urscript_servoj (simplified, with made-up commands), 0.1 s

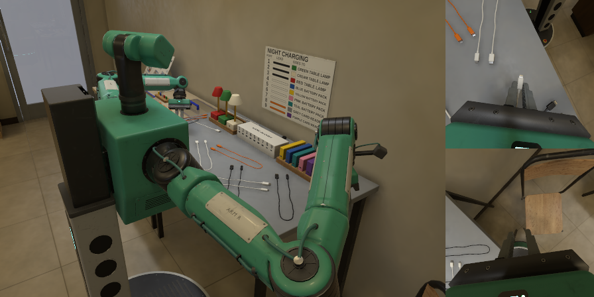R joints 122 90 -101 125 -91 102 -112, 426 -484 217, 21 -14 -97, -57 -82 0, 25. L joints 107 82 -115 86 119 -98 -118, 455 552 82, -28 -42 -86, -85 53 1, 12. Torso joints 537. Base. Camera -223 -883 723, 49 74 -45, 83 -55 1
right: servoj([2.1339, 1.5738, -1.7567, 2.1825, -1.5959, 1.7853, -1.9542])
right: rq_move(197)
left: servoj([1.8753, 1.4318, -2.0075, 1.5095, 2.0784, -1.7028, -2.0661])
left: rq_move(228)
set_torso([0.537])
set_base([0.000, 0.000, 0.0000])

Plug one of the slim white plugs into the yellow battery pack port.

left: servoj([1.8528, 1.4283, -1.9817, 1.5241, 2.1346, -1.5541, -1.7800])
left: rq_move(255)
set_base([0.000, 0.000, -0.0001])
